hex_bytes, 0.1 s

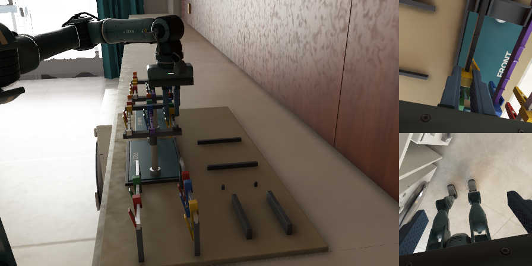R -362 223 325, 0 100 0, -58 0 -82, 110. L -77 323 957, 0 100 2, -99 0 -15, 14. Base. Camera 481, -1 37 93, 100 2 0

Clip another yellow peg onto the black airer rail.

800800800800800800000800800800800800800BDA800800800
